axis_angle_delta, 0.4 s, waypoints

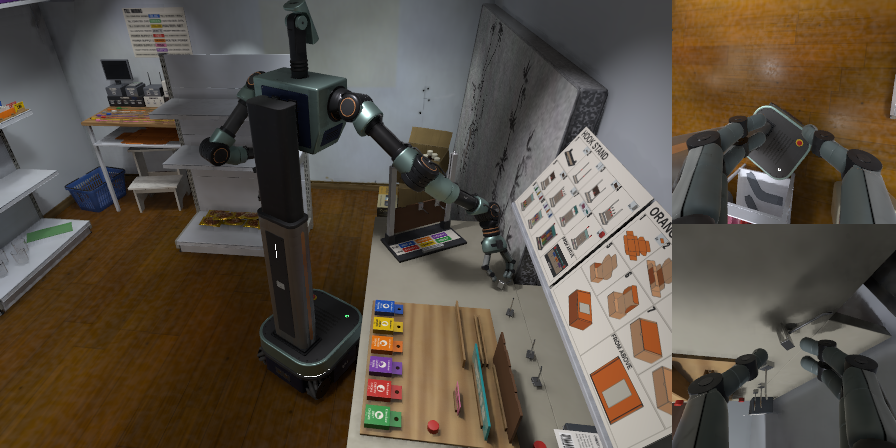R 160 -809 853, -31 -47 -83, 80 -59 4, 35, tips 0 -27 146, 12 25 147, -12 26 147. L 52 291 871, -34 14 -93, 82 52 -22, 39, tips 0 29 146, 12 -28 146, -12 -28 147. Base. Camera -1130 -1109 1878, 65 53 -55, 62 -79 -3

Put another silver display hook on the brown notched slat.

right position: -0.8 -1.1 -2.0; rotation: -0.79 -0.02 0.62 0.5; index: 0.0 0.0 0.0; middle: 0.0 0.0 0.0
left position: 0.0 0.0 0.0; rotation: -0.83 -0.48 -0.29 0.1; gripper: 3.9; thumb: 0.0 0.0 0.0; index: 0.0 0.0 0.0; middle: 0.0 0.0 0.0
base: 0.0 0.1 0.0
